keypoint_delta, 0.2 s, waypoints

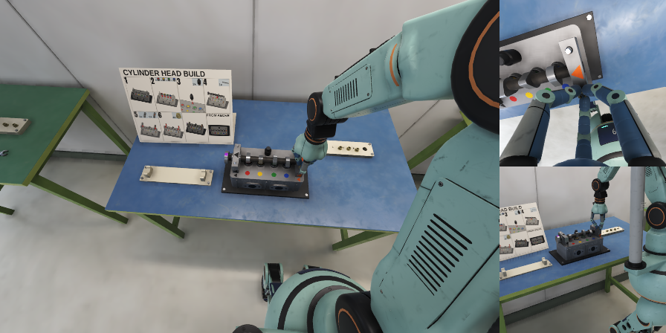R 175 578 329, 0 100 -1, 66 -1 -75, 6, tips 0 -11 146, 9 3 146, -10 9 146. Base. Camera 736, 0 87 49, 100 0 0

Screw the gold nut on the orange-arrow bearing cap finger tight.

R498498498504501495496501505t500502499i496500498m502497498 B499500500
